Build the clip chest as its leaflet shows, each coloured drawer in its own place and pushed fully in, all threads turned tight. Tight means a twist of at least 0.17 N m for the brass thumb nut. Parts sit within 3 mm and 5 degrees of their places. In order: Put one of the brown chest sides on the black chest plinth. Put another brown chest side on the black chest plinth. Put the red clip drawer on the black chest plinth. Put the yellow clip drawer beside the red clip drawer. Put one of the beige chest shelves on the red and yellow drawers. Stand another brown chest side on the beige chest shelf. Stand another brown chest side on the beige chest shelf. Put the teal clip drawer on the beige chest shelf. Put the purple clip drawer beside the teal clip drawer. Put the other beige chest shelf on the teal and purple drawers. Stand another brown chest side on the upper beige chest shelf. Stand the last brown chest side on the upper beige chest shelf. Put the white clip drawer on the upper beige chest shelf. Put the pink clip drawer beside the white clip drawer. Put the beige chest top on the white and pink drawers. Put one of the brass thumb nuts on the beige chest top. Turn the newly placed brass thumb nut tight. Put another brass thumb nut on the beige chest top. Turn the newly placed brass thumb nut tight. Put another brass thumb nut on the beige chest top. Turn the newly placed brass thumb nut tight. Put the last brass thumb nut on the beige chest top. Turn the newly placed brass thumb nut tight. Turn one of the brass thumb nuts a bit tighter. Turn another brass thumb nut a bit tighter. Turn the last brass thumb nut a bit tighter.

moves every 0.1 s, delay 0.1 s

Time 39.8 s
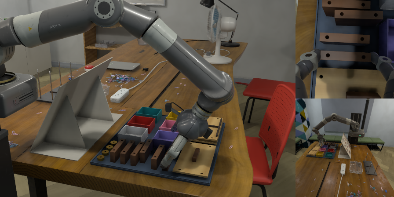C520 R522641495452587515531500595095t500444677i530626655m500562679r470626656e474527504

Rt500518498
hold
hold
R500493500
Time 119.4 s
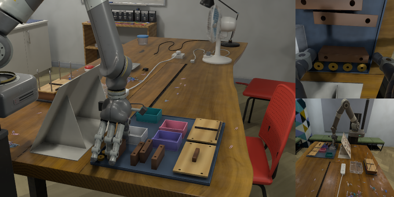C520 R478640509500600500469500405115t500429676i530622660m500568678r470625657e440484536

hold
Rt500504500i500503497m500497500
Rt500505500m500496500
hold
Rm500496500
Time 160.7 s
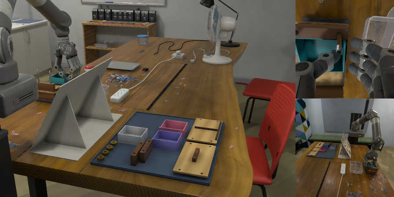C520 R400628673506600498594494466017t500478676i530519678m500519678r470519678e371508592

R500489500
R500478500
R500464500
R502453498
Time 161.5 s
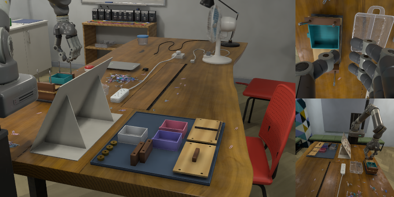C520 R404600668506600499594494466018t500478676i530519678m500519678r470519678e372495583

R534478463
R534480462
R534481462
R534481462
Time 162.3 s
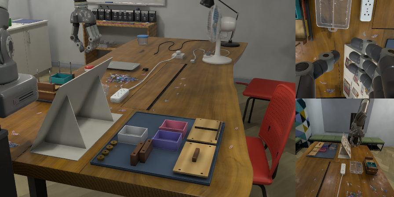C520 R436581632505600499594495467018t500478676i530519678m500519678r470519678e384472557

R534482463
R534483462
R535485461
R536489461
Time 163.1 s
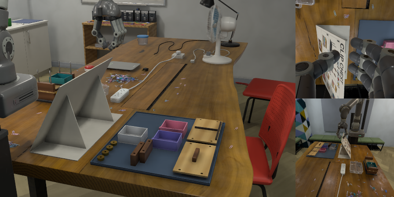C520 R467572598505600499594495467018t500478676i530519678m500519678r470519678e393465540

R536509461
R534515462
R532521463
R532525465
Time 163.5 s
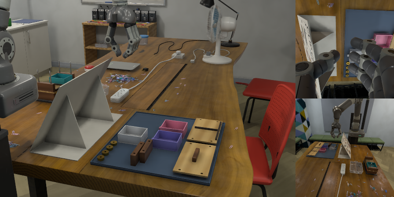C520 R481577582505600498594495467018t500478676i530519678m500519678r470519678e397466540

R531527466
R531528466500499500500
R531529465
R530529466500500499500
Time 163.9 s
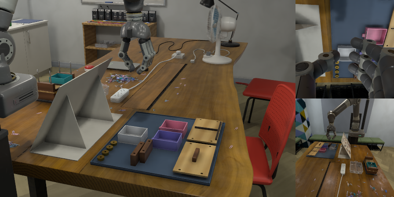C520 R496591565504600498595496468018t500478676i530519678m500519678r470519678e411471546

R530529467
R530528466
R531529466
R530529467
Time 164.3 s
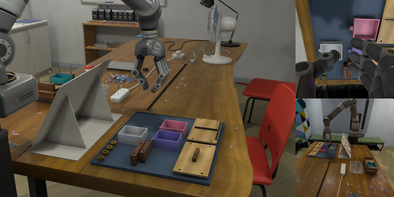C520 R510604550504600498595495468018t500478676i530519678m500519678r470519678e425479547

R530529467
R530529467
R530529466
R529529468
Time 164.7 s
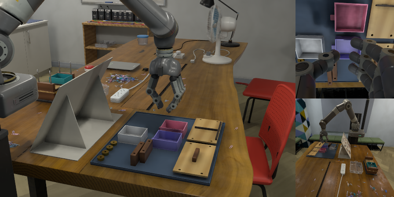C520 R523617535504600498595495468018t500478676i530519678m500519678r470519678e441489544

R527528471
R521524478500499499500
R512519488
R504511496
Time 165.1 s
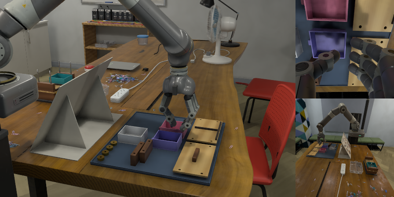C520 R532627525504600498595496469018t500478676i530519678m500519678r470519678e451497541

R501504500
hold
hold
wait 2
R500499500
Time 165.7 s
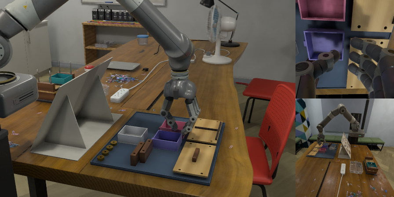C520 R532629525505600498595495469018t500478676i530519678m500519678r470519678e453499540

hold
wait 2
R500506500
R499513501
R499520501
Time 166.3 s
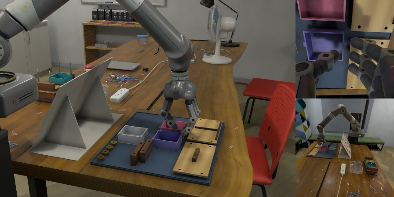C520 R532631525505600498595495469018t500478676i530519678m500519678r470519678e453499540

R499522500
R500519500
R500513500
R500506500
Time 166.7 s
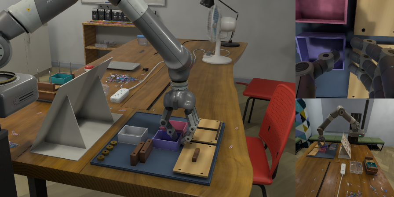C520 R532640525505600498595495469018t500478676i530519678m500519678r470519678e457504541

hold
R499500500
hold
hold
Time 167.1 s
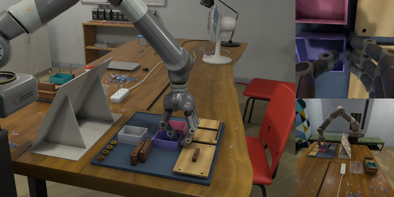C520 R532640525505600498595495469018t500478676i530519678m500519678r470519678e457505541

hold
Rt500505500i500495500m500495500r500494500
hold
Rt500505500m500495500
Rt500505500i500495500m500494500r500494500
Rt500505500i500495500m500495500r500494500
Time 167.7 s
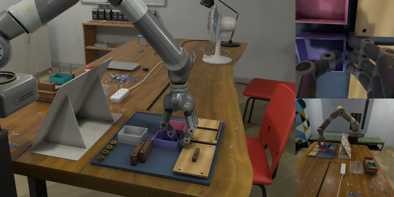C520 R532640525505600498595495469009t500482676i530515678m500515678r470514678e457504541

Rt500505500i500495500m500494500r500494500
Rt500505500i500495500m500495500r500495500
Rt500501500i500499500m500499500r500498499
Rt500507497i500497499m500496498r500495498
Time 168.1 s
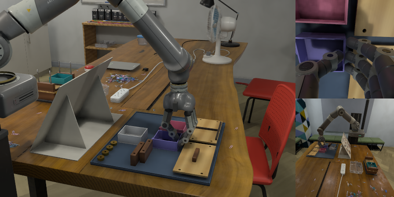C520 R532640525505600498595495469000t500486677i530510678m500510679r470509679e457504540

Rt500514493i500494497m500493496r500492496
Rt500519490i500491496m500490495r500490495
hold
R500496500t500518491i500491496m500490496r500490496
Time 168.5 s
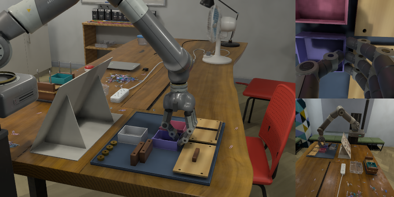C520 R532640525505600498595495469000t500488676i530509678m500509678r470508678e457504541

R500490500
R499478501
R498465502
R494457507
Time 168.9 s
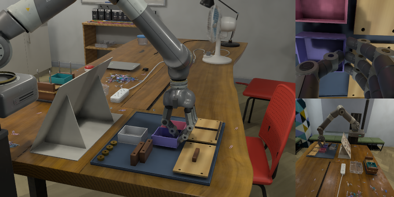C520 R532633525505600498595494469000t500488675i530509678m500509678r470508678e453499540

R486456515
R479459522
R475462526
R474464528
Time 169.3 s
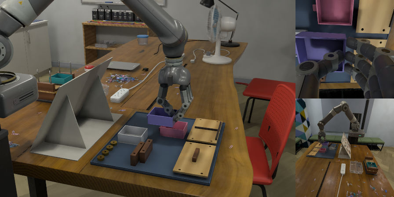C520 R525615532506600498595494469000t500488675i530509678m500509678r470508678e439486543

R473464529
R473464529
R473465529
R473465529
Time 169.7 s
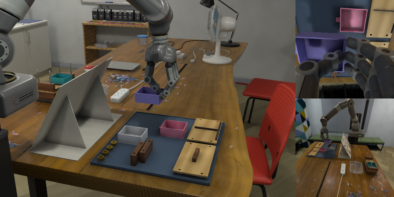C520 R513599545506600498595494469000t500488675i530509678m500509678r470508678e424476544

R473465529500501501500
R472465529
R473465529
R473465530
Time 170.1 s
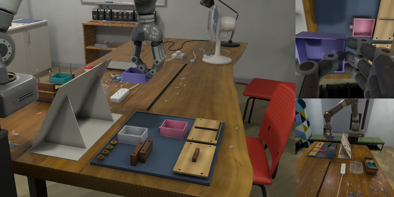C520 R503585556506600499595494468000t500488675i530509678m500509678r470508678e412470541

R472467531
R470471532
R468477535
R466485537
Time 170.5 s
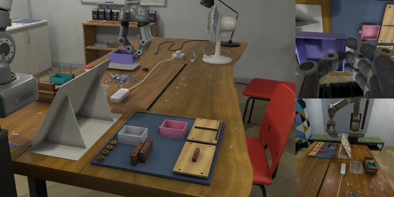C520 R488569571506600499595494468000t500488675i530509678m500509678r470508678e399464535

R464491538
R464495539
R464498539500501501500
R464501539
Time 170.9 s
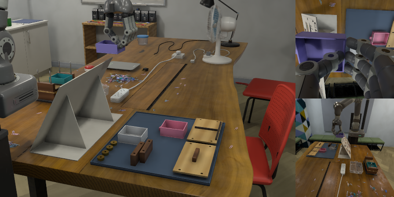C520 R473566588506600498595494468000t500488675i530509678m500509678r470508678e394463535

R464503538
R464505538
R464508538
R465512537e490506519
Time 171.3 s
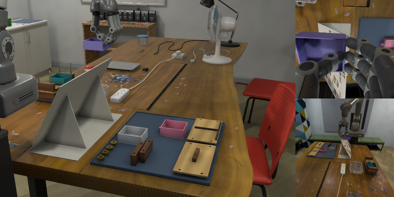C520 R459567603505600498594494467000t500488675i530509678m500509678r470508678e391464538

R466515536
R466516536
R466517536
R466517536
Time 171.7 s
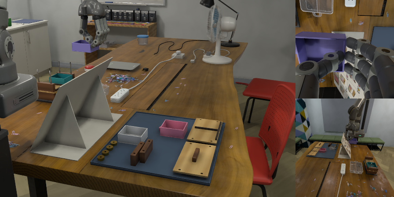C520 R441574622505600498594494467000t500488675i530509678m500509678r470508678e386468549

R466517536
R466517536500501500500
R466518536
R466518536
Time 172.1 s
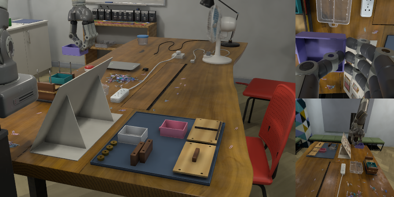C520 R426582638505600497594494466000t500488675i530509678m500509678r470508678e381474561

R466518535
R466518535
R467518536
R468517535
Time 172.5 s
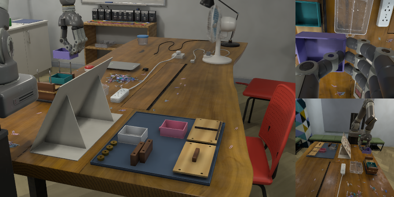C520 R413589652505600497594494466000t500488675i530509678m500509678r470508678e377481569

R469516532
R475513526
R484509518
R492505509
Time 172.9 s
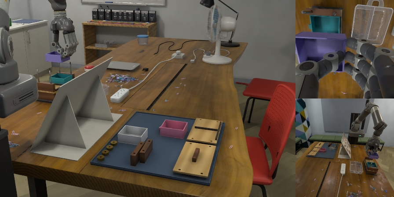C520 R400597666505600497594494466000t500488675i530509678m500509678r470508678e372491580

hold
hold
hold
hold
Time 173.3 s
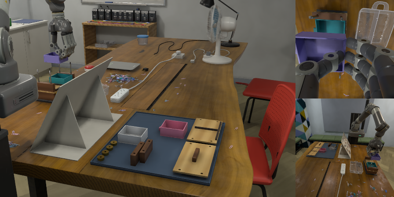C520 R397598668505600497594494466000t500488675i530509678m500509678r470508678e372492581

hold
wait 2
R498501493
R496502486
R492502477
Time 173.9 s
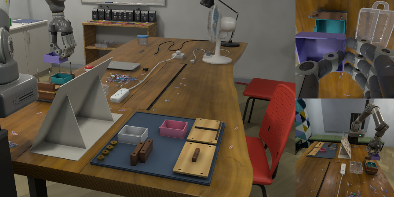C520 R397598667505600497594494466000t500488675i530509678m500509678r470508678e371491580

R489504470501499500500
R489512473
R492520480500499500500
R497529490
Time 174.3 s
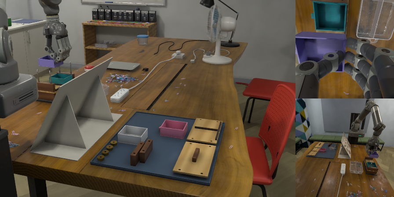C520 R393601656505600499594495467000t500488675i530509678m500509678r470508678e369485573

R500534497
R500532499
R500527499
R500522499
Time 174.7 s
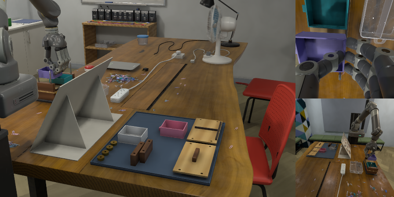C520 R392615653505600498595495468000t500488675i530509678m500509678r470508678e368488577

R500519498
R499516498
R499514498
R500511499
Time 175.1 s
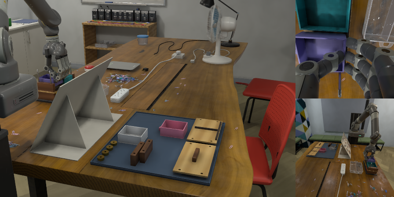C520 R392625653505600498595495468000t500488675i530509678m500509678r470508678e368493581

R502509500
R503505499
R503501499
hold
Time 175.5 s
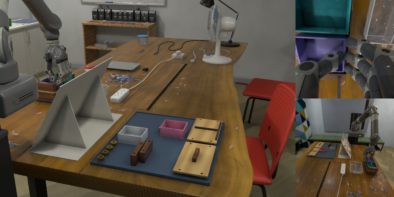C520 R393628652505600498595495468000t500488675i530509678m500509678r470508678e368494582

hold
R501500500
hold
Rt500514494i500493497m500493497r500493497
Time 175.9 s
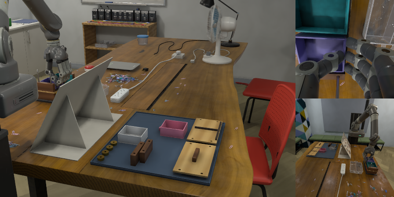C520 R393628652505600498595495468000t500488675i530509678m500509678r470508678e368494582

R500499500t500505498i500497499m500497499r500498499
Rt500499500i500501500m500501500r500501500
R501498500t500498500i500502500m500502500r500502500
R501497500t500497500i500504500m500503500r500503500
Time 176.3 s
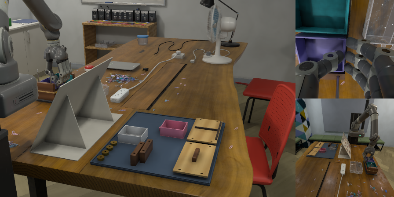C520 R393628652505600498595495468001t500486676i530511678m500510678r470509678e368494582

R500491500t500496500i500504500m500504500r500504500
R500483500t500487499i500512500m500513500r500514500
R500470499t500480500i500518500m500517500r500521500
R501458500t500474500i500523500m500525500r500520500
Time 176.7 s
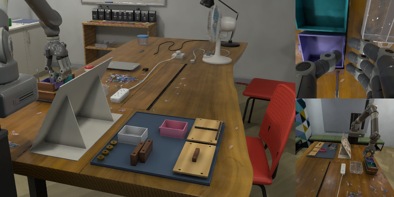C520 R393620652505600499595495468021t500476676i530520678m500520678r470521678e368490578

R505450499t500472500i500527500m500528500r500522500
R513451497t500471500i500530500m500525501r500525501
R529463494t500470500i500530500m500530500r500530501
R544476491t500476500i500526500m500526500r500530500
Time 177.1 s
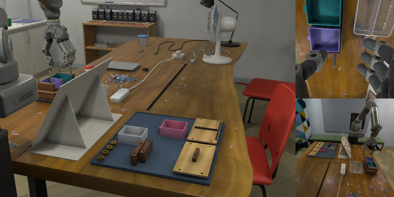C520 R400600651505600499595495468083t500444676i530554678m500551679r470549679e372481570

R552485489i500516500r500520499
R553488488t500492499m500509499
R552488487
R552488486
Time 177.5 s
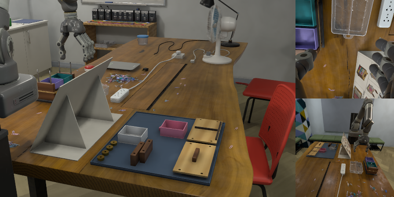C520 R420595646505600499595495468115t500430676i530569678m500569678r470568679e379480568

R552488485
R552489484
R551489483
R550489483500500500500
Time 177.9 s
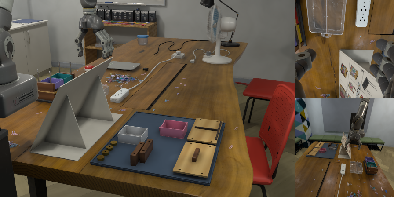C520 R446589639505600499595495468117t500429676i530569678m500569678r470569678e390479566

R550490482
R550492480
R551494479500500500500
R550496478
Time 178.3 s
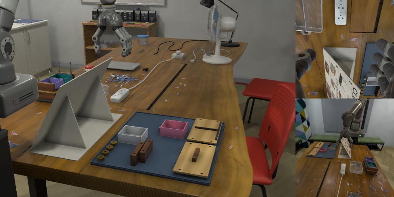C520 R465585631504600499595495468117t500429676i530569678m500569678r470569678e398479565

R550500476
R549504476500500500500
R548508475
R546512474
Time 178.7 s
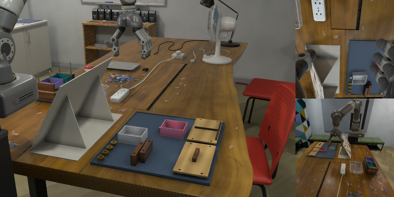C520 R490587619504600498595496468117t500429676i530569678m500569678r470569678e412484565

R545515473
R544517472
R543518471
R543519471
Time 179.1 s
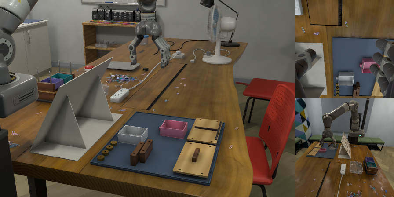C520 R510594607504600498595496468117t500429676i530569678m500569678r470569678e425490565

R542520470
R540520469
R539520468
R538521467
